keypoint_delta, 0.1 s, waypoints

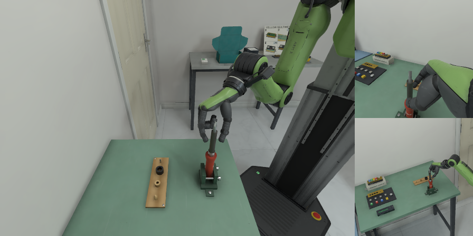R 90 294 325, -3 85 -53, -99 -7 -7, 16, tips 15 25 125, 15 68 125, 6 44 74, -10 40 66. Base. Camera 473, -1 57 82, 100 2 0

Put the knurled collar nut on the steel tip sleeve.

R497486510498499499507500499t500500500i500500500m500500500r500500500 B500500500
